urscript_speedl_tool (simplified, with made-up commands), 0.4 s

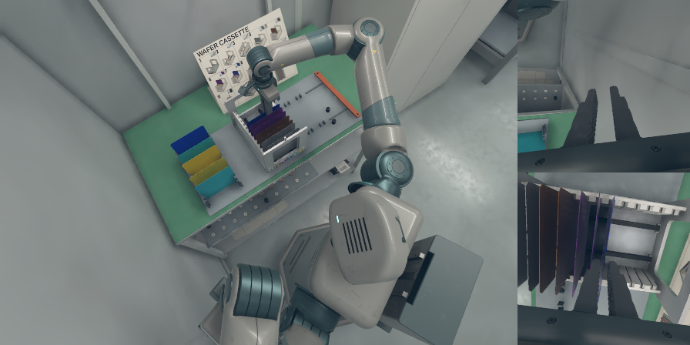R -70 905 625, 0 100 0, -53 0 85, 12. L -160 644 -61, -40 90 -18, -54 -39 -74, 20. Base. Camera 1948, -11 92 37, 99 12 0

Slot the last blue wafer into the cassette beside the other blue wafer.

right: speedl(in_tool([0.121, 0.047, -0.102, 0.00, 0.00, 0.00]), a=5)
right: rq_move(231)
left: speedl(in_tool([0.001, 0.000, -0.001, 0.00, 0.00, 0.00]), a=5)
left: rq_move(215)
set_base([0.000, 0.000, 0.000])
